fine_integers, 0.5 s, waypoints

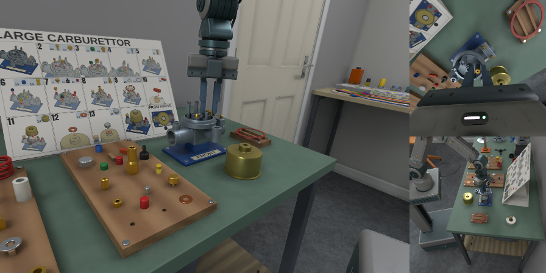R 512 -257 100, 0 0 -100, -80 -59 0, 17. Camera 236 237 243, 46 -81 -36, -85 -52 7
51232,-25661,10024,-28041,14136,39,1688

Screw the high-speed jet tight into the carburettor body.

51416,-25457,10002,-31191,3727,41,888
